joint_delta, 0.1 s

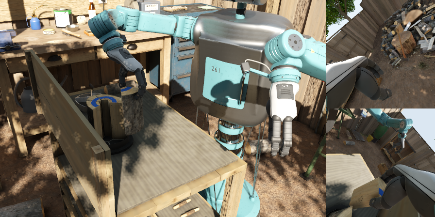R joints 112 27 -95 63 131 -70 -60, 588 -98 231, 9 6 -99, 0 100 6, 50, tips 15 14 125, 21 79 126, 4 79 126. L joints 98 52 -68 97 52 -99 62, 587 351 243, 3 8 -100, -87 -48 -7, 47, tips 16 -15 125, 21 -78 126, 4 -78 126. Torso joints 283. Base. Camera 1174 482 620, -69 -54 -48, -62 78 2

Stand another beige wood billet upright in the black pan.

R454494535401514413341485t501514498i499490499m500496499 L500500500501500499500501t500500500i500499500m500500500 B500500500
